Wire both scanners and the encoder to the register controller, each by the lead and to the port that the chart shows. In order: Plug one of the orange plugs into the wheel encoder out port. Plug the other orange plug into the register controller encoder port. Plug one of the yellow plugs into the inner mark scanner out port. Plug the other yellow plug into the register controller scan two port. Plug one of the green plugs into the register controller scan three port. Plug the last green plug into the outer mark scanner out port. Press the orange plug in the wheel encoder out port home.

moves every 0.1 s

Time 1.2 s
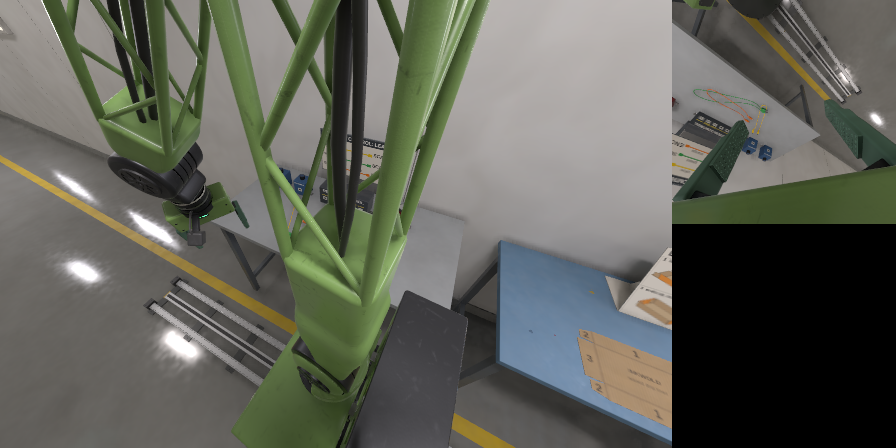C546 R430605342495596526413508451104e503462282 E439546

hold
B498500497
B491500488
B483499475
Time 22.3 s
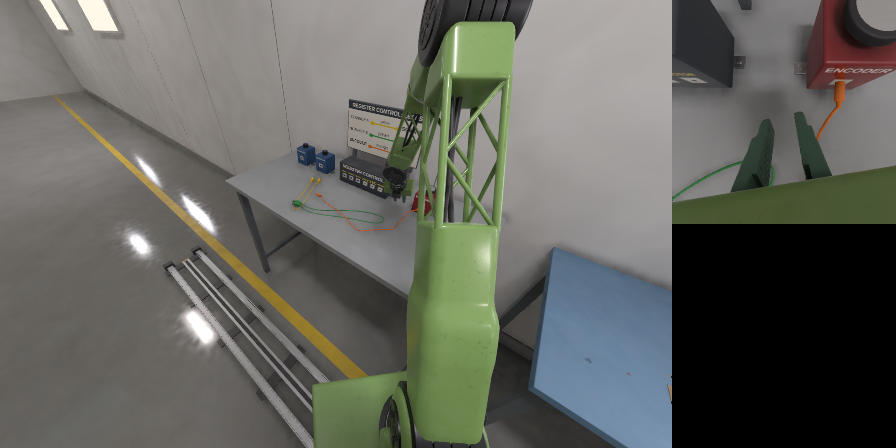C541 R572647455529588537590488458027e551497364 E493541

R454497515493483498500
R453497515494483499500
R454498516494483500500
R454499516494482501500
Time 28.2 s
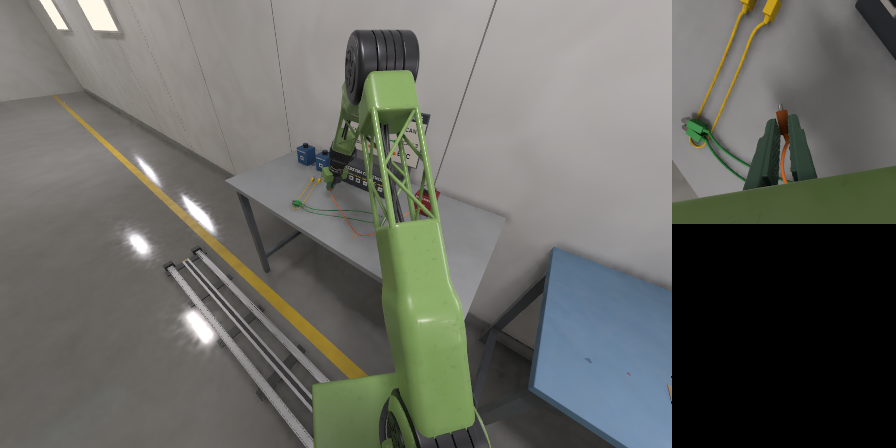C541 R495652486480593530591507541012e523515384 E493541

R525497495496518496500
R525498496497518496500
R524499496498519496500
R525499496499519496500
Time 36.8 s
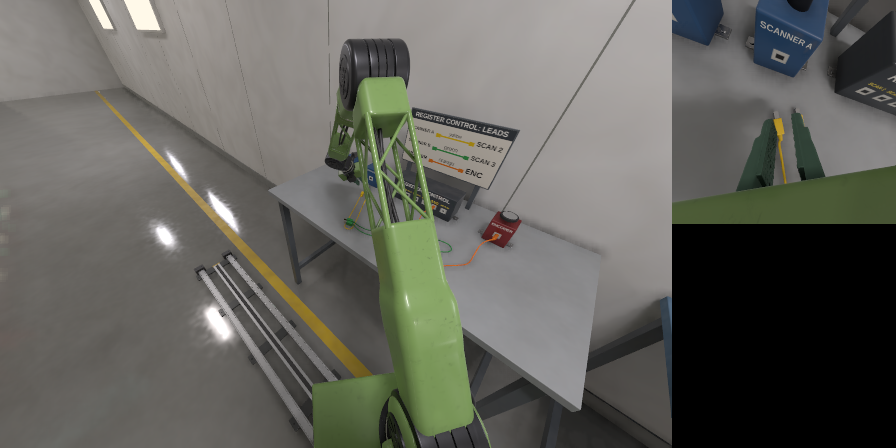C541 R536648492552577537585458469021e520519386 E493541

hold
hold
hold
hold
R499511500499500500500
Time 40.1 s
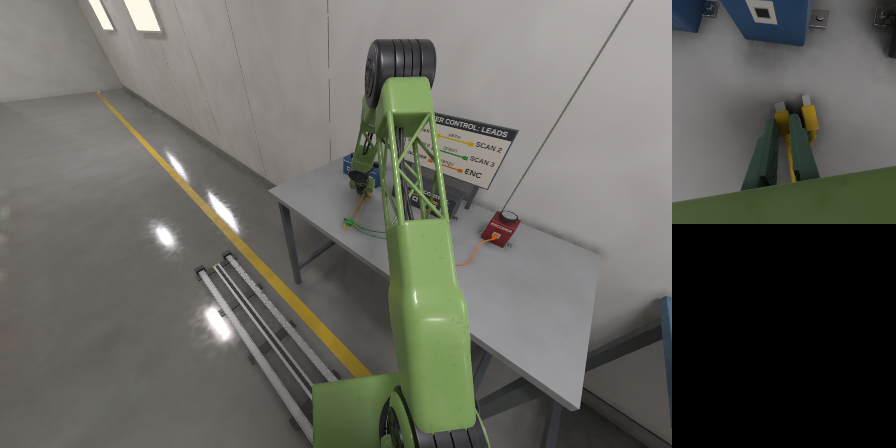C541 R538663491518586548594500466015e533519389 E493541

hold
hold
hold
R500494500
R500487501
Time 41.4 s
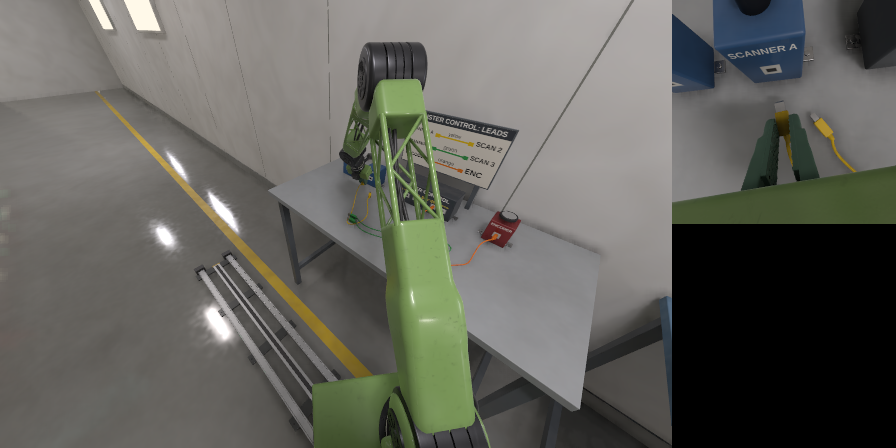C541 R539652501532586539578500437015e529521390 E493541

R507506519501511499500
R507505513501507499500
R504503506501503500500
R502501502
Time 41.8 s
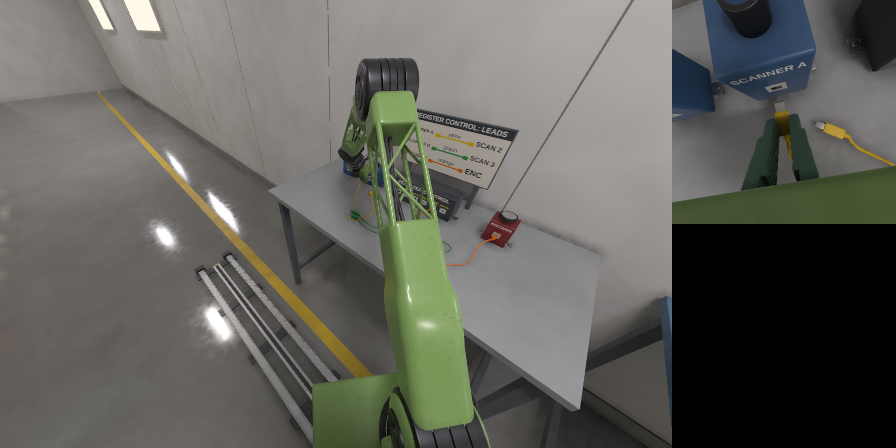C541 R542654507537586536570500429015e529527395 E493541

hold
R500500500
hold
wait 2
R501500501
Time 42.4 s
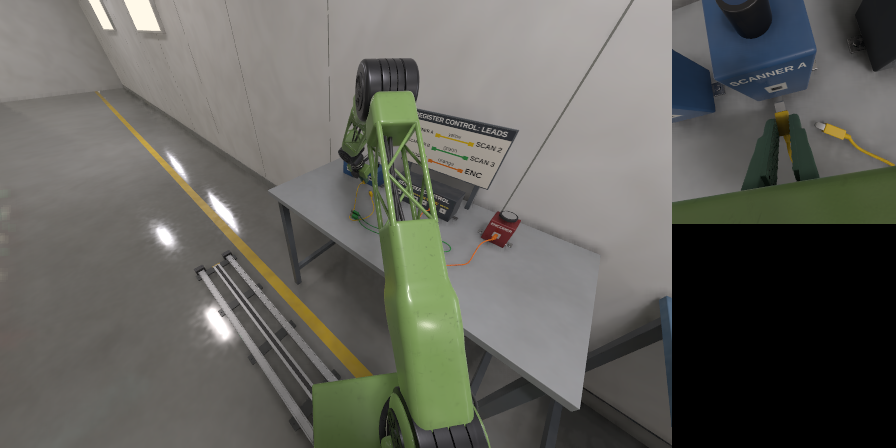C541 R542654507536586536570500429015e529527395 E493541

R502500502
R504500503499501500500
R504500504
R504500505
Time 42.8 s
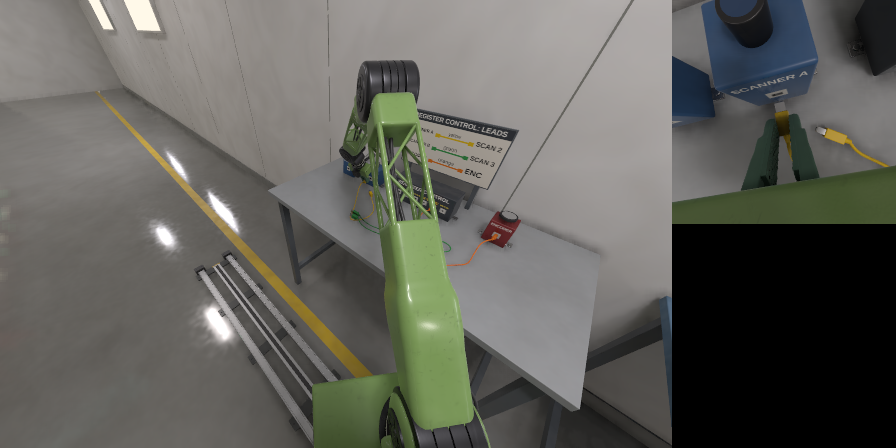C541 R543654509537586535570499428015e530528396 E493541

R504500504500500501500
R504500504
R504500504
R504500504
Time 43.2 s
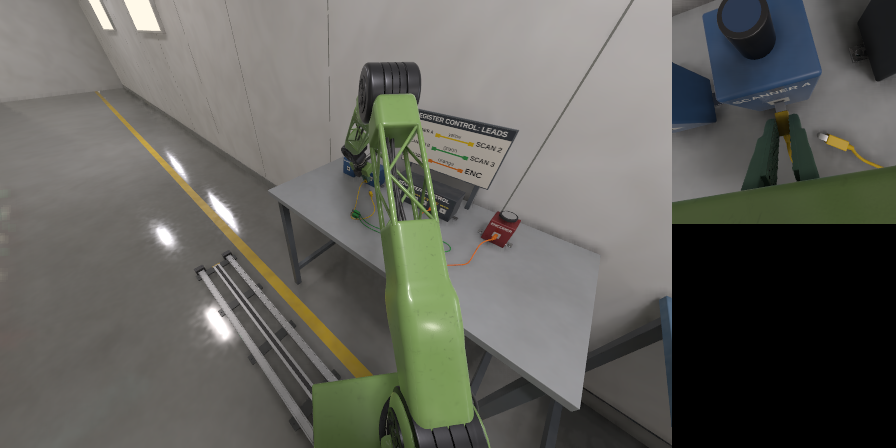C541 R545654510536586535570500428015e531529397 E493541

R504500504
R504500504
R505501505
R506501506
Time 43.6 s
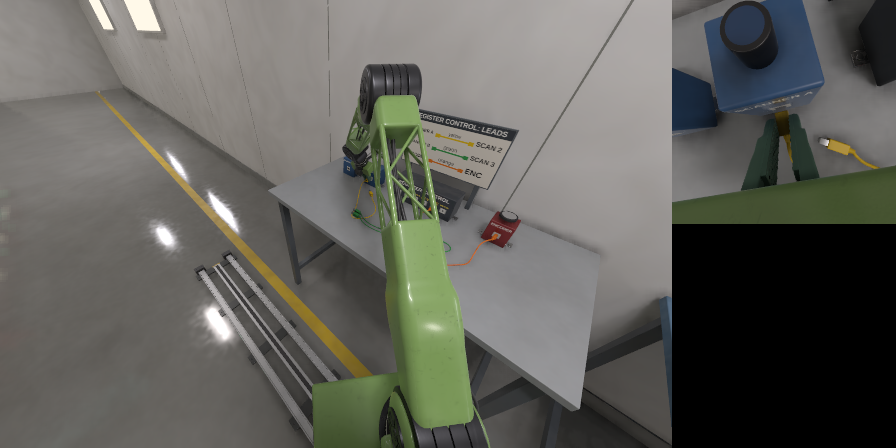C541 R546654512536587535570500428015e532530398 E493541

R506501506
R507501507
R508501508
R507501507
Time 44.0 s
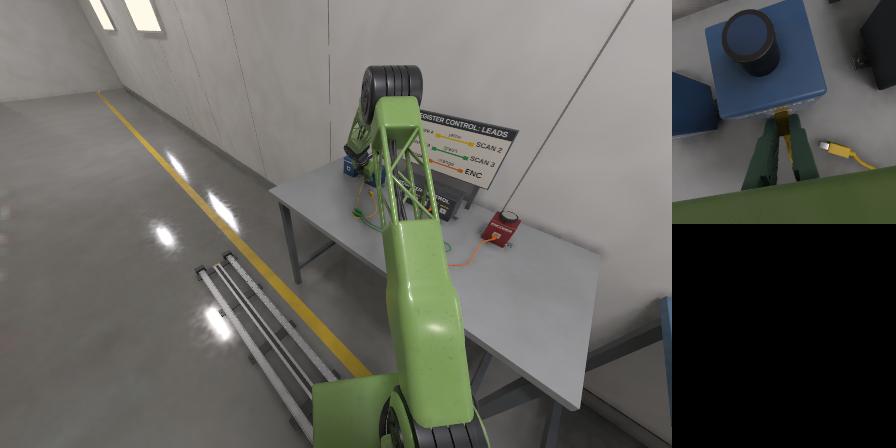C541 R548654513535587534570500428015e533530399 E493541

R500500500
hold
hold
hold
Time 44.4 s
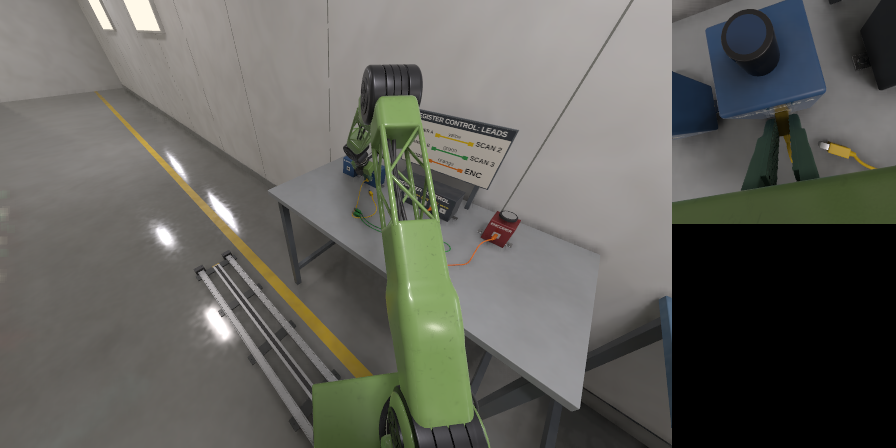C541 R547654512536587535570500428015e533530398 E493541

hold
hold
R502501500500500499512
hold
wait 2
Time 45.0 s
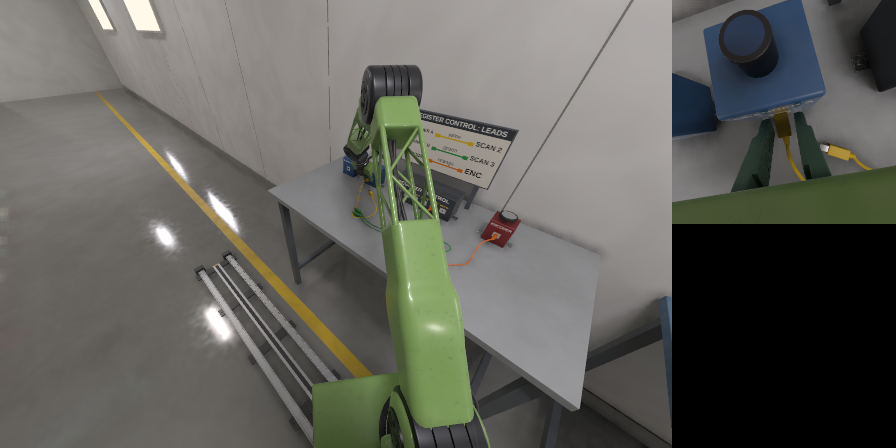C541 R548654512536586535570500429027e533530398 E493541

R498495496
R493485488500499500500
R491480483499496499500
R493485484496490498500
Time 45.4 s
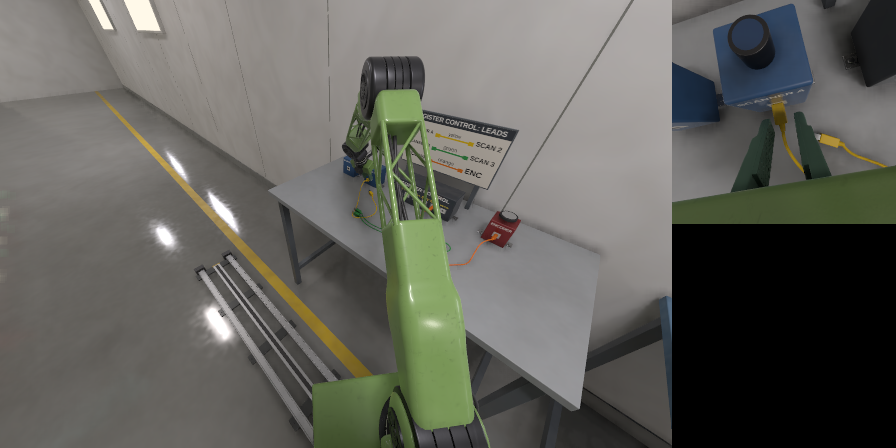C541 R545649509536586536572499430027e532525394 E493541

R497494488494485496493
R499496489494484496500
R499497489495484495500
R500499490495483495500
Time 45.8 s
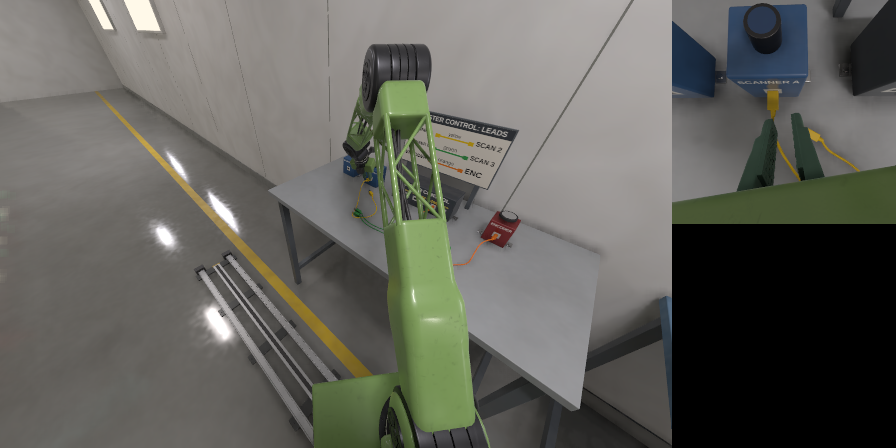C541 R544647503533587537585489449020e532520390 E493541

R500501490495483495500
R502501490496484495500
R502501490497484494500
R502502491497483494500
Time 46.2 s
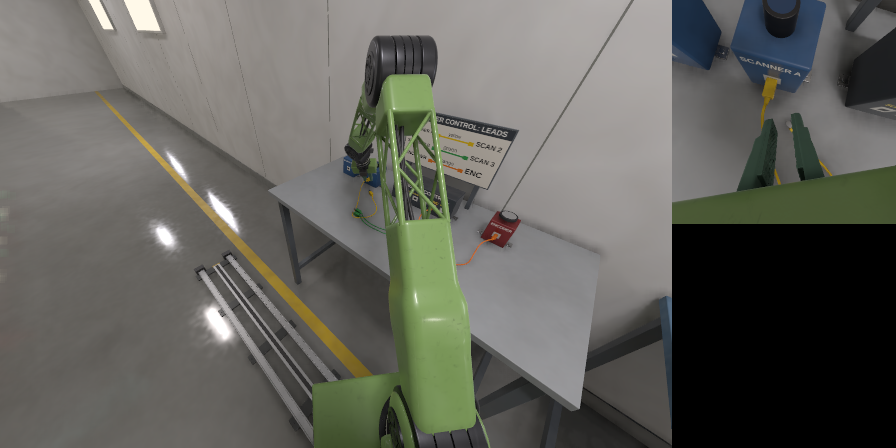C541 R545647499531587539594479472020e533517387 E493541

R502503491497484493500
R503503491497484493500
R502504491497484493500
R503504492498483494500
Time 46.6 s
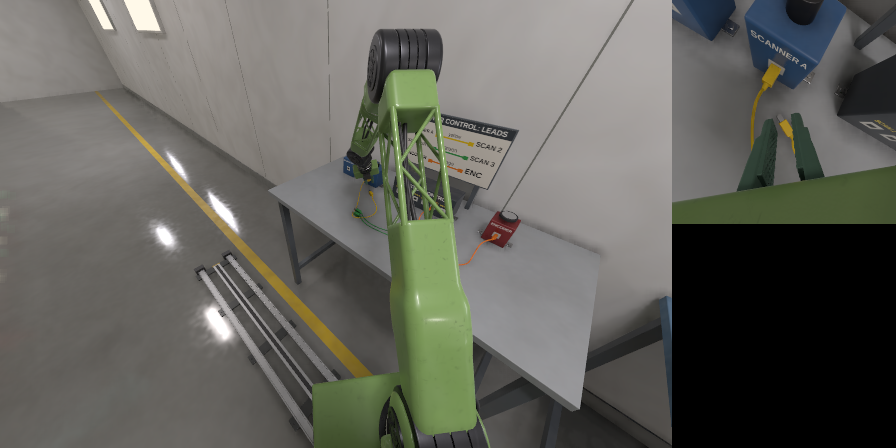C541 R546649495529585543595469496020e534515385 E493541

R503506493499483493500
R503506494499484493500
R502506495500486494500
R501505496500489495500
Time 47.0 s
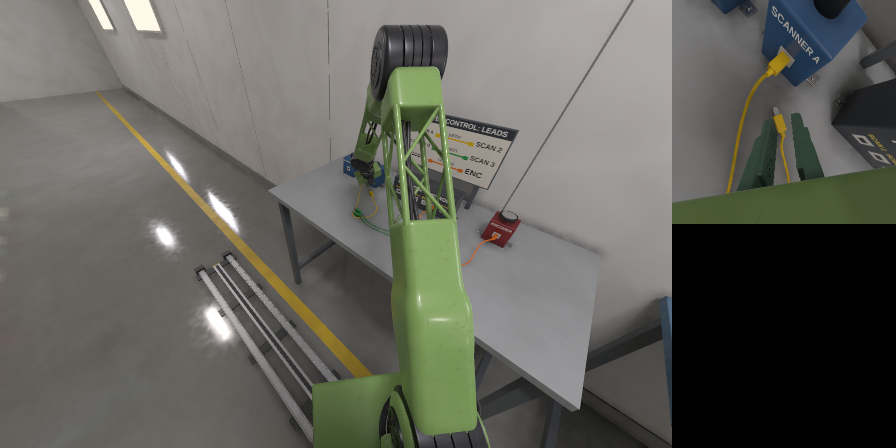C541 R547651493527583549590460519020e536513384 E493541

R500504498500493497500
hold
R501501500500499500500
hold
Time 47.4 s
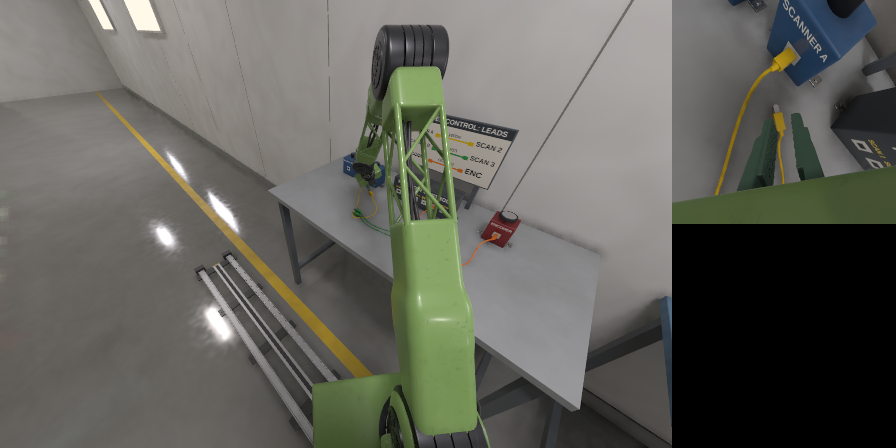C541 R547652492526582550587458525020e536514384 E493541

hold
hold
R500513500
R499525500
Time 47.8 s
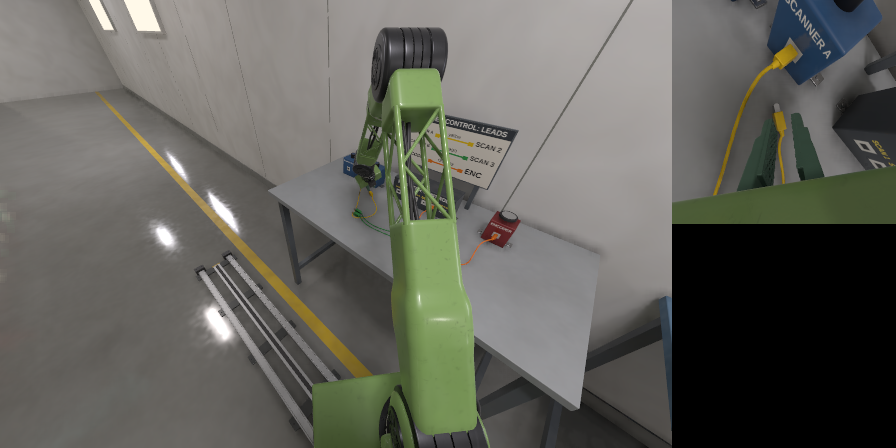C541 R547656492526583550587458525020e536514385 E493541

R499525500
R500513499
R500507500
R500506501
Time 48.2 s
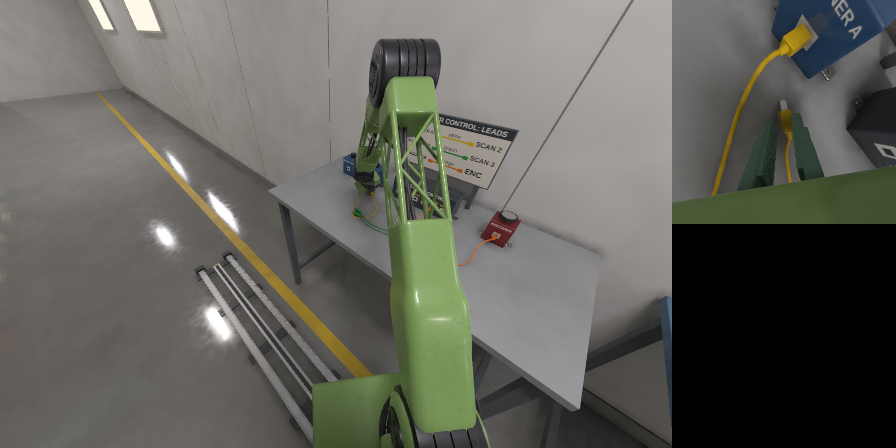C541 R547661492526582550587458525020e536519389 E493541

R502503501
R505501501
R506502501
R505502501
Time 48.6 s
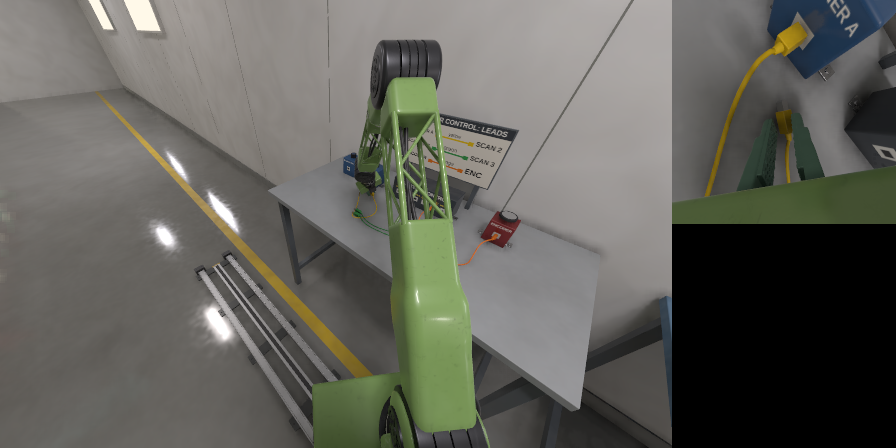C541 R549662493526582550587457525020e536519389 E493541

R504502501499500503500
R503502501498500506494
R502502500498500507500
R500502500498500507500
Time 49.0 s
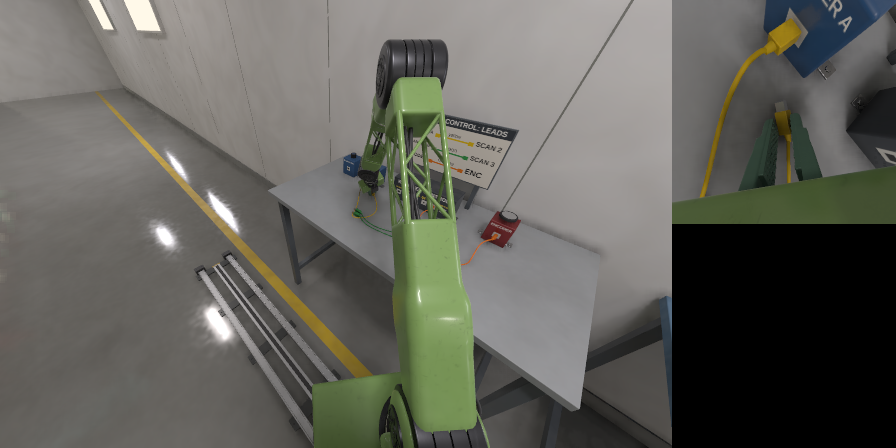C541 R550662493520585549590465526018e539519389 E493541

R501502500498500507500
R501502500498500507500
R501502500498500506500
R501502500498500506500
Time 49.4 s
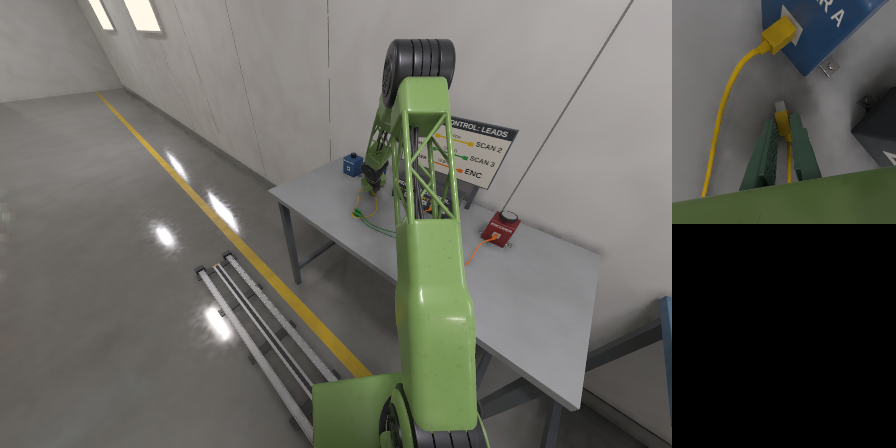C541 R550663493512588546593474526017e543519389 E493541

R500502500498500506500
R500501501498500506500
R500500500498500505500
R500500500498500505500
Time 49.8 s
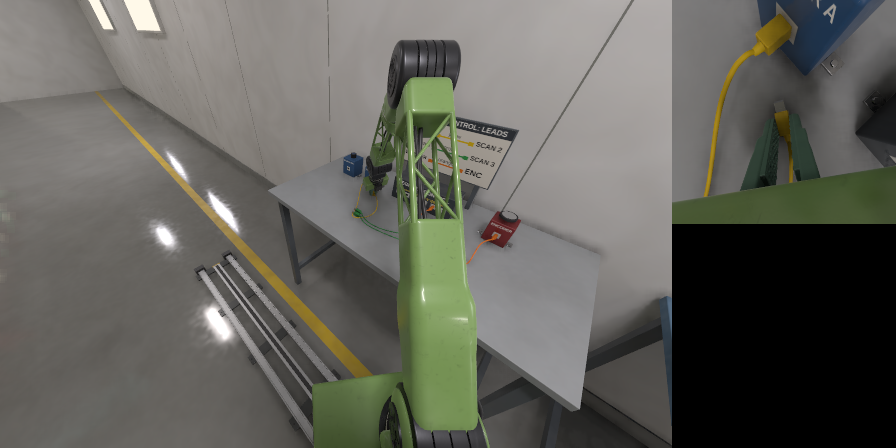C541 R550663493504590544595482527016e546519389 E493541

R499500500499500505500
R500501500499500506500
R500501500498500507500
R500501500497500508500
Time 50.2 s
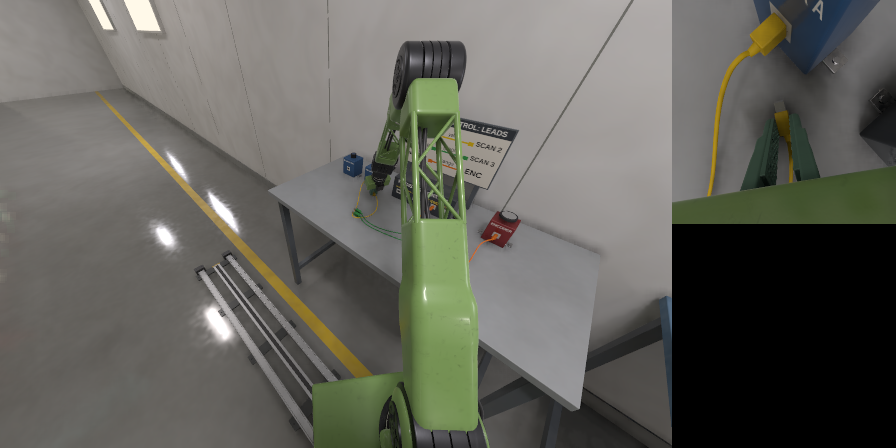C541 R550663493496591541596492527016e549519390 E493541

R499501500498500508500
R499501500499500507500
R499502501
R500503501
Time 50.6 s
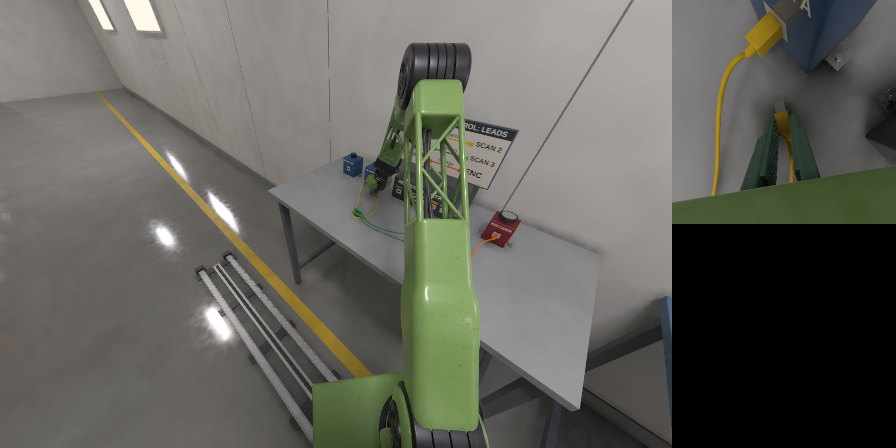C541 R550664493489591540596500527016e552520390 E493541

hold
hold
hold
R500502500500500500492
R500502500500500500492
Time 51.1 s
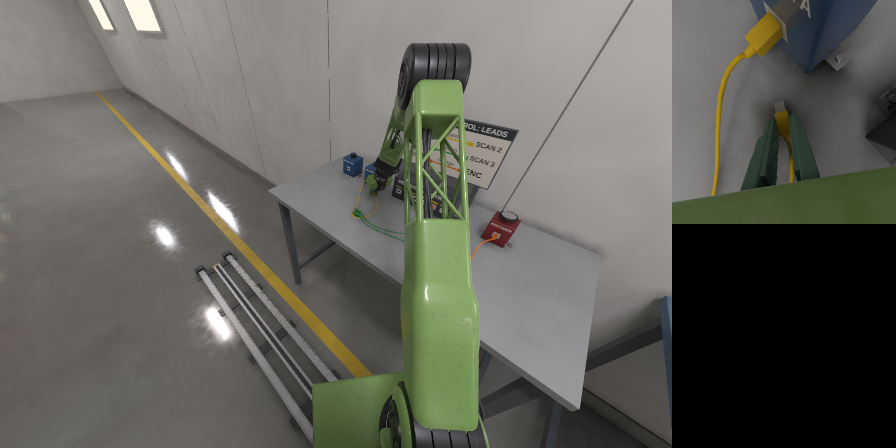C541 R550664493489591540596500527015e552520390 E493541

R500502500500500500492
hold
hold
hold
R500495500
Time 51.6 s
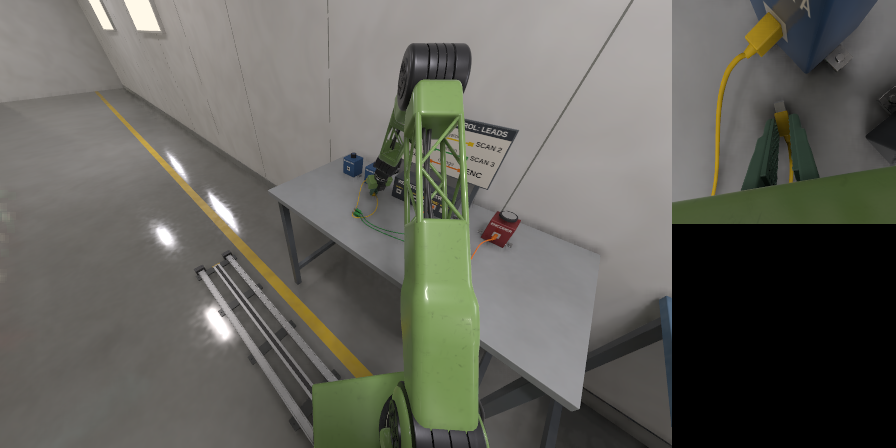C541 R550664493489591540596500527015e552520390 E493541

R500487500
R502482498500504500500
R505483495500510500500
R508485491500514500500
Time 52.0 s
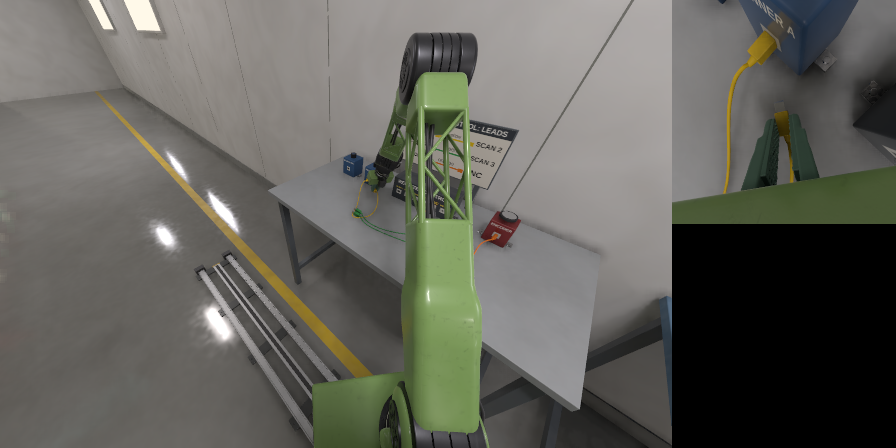C541 R551657492493591541598500518015e552516387 E493541

R510487487500515500500
R512489485500516500500
R512492484499516500500
R513494485499515499500
